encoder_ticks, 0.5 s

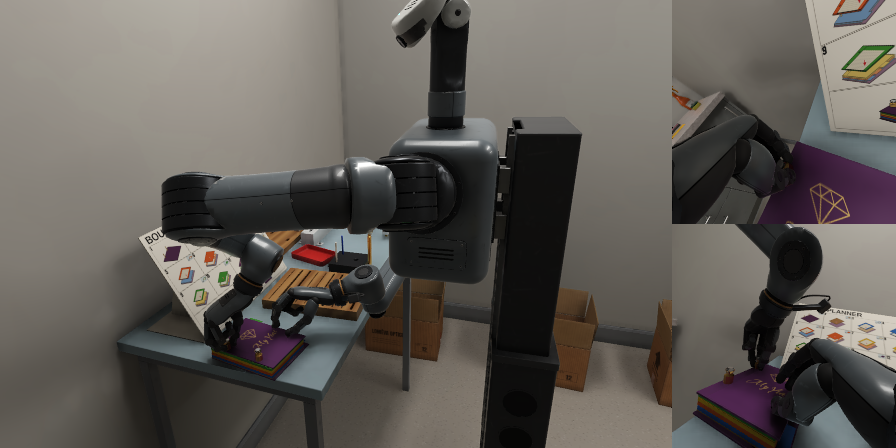R joints 8 43 -74 112 -65 -49 128, 397 28 56, 46 51 -72, 86 -5 51, 18, tips 17 30 123, 25 65 125, 6 65 125, -13 40 66. L joints 84 42 -103 99 -125 81 -50, 502 108 50, 0 -1 -100, -71 -71 1, 6, tips 17 -35 123, 24 -58 124, 6 -57 124, -14 -43 56. Torso joints 731. Base. Camera -21 820 639, 31 -88 -35, -95 -31 -5
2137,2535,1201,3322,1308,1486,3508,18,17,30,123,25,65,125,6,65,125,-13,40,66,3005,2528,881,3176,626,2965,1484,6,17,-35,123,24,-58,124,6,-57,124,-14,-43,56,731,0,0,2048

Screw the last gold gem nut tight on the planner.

2137,2533,1198,3310,1307,1489,3512,42,10,7,124,25,65,125,6,65,125,-13,40,67,3089,2698,739,3302,442,2471,1026,0,17,-39,122,24,-56,124,6,-55,124,-13,-43,56,731,0,0,2048
